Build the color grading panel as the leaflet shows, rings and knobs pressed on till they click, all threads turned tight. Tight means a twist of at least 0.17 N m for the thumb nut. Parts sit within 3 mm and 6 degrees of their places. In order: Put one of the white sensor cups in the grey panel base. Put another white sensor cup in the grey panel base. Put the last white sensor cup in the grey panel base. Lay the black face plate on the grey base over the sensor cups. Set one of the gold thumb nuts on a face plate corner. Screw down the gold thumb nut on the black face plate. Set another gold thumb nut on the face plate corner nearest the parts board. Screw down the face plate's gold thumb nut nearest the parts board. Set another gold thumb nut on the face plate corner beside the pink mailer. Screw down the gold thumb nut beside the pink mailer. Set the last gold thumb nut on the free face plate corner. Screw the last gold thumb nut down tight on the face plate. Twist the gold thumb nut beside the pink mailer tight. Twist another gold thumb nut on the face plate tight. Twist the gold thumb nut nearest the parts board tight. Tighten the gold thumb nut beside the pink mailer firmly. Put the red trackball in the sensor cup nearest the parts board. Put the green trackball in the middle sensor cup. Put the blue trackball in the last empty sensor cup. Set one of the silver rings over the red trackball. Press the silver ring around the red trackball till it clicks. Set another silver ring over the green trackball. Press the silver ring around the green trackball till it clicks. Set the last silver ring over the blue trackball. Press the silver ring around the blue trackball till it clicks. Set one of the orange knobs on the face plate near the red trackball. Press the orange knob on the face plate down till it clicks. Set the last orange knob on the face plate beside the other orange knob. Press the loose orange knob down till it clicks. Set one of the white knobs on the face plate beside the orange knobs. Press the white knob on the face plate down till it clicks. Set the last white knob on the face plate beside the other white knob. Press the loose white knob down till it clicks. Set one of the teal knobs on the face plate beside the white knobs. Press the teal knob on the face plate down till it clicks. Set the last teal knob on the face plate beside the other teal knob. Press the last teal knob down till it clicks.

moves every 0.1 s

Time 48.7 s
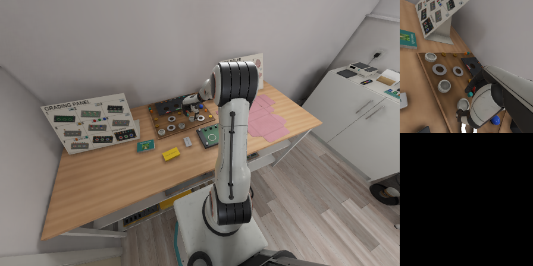C552 R485668423500600500416499555034t521528676i522605678m508561605r486557594l470555585e521547323

R504513512t500502500i499498500m500500501l501500500
R504516512500501500500t500503500i500497500m500501500l501500500
R503516507t500499500i500499500m500501501l500500501
R501512502
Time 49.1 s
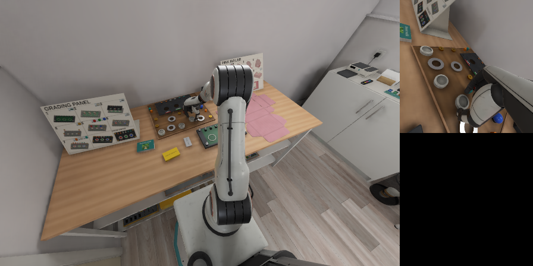C552 R486675427500600499417500556030t521531676i522603678m508562605r486557594l470555585e522551329

R500506499t500499500
R500502499
Ri499500500
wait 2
Rt500505500i500494500
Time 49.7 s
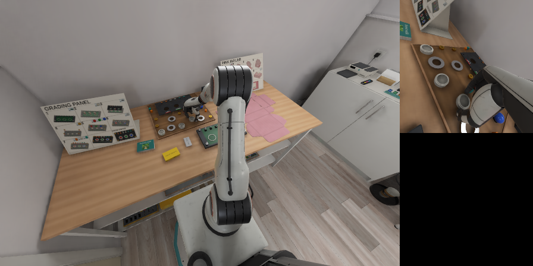C552 R486676427499600500417500556031t521530676i522602678m509562605r486557593l470555585e521552329

Rt500511500i500489500
Rt500511500i500488500
Rt500500499i500497499l501500500
Rt501504498i501493497m500500497r500500498l501500497
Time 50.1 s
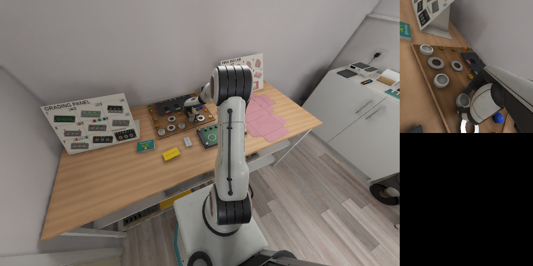C552 R486676427499600500417499556024t521535677i521598679m509562605r486557593l470555585e521552329

Rt501510498i501489497m500500495r500500496l501500496
Rt501512498r500500496
Rt501513498i501489498m500500495r500500496l501501496
Rm500500496r500500496
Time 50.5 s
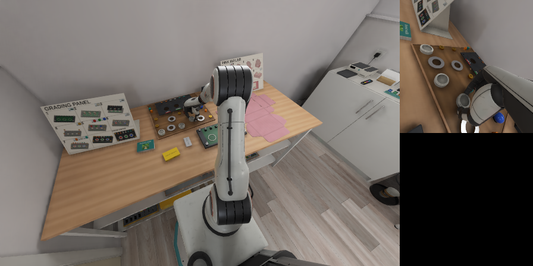C552 R486676427500600500417500556023t521535676i522597678m509562600r486557589l470556580e521552329

Ri501488497m500500496r500501496l501501497
Rm500500496r500501496l500501497
R500496499m500500496r500501496l500501497
R501491499m500500496r500501496l500501497
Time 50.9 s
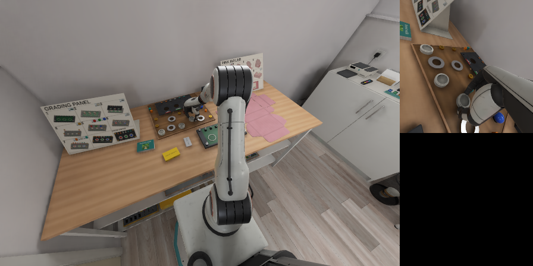C552 R486676427500600500417500556023t521535677i521596678m509562594r486558584l470557576e521552329

R503481497m500501496l500501497
R506471493501501500500r499502498
R512465485502503499500
R519467474502504498500m500501499r499502499l500501499
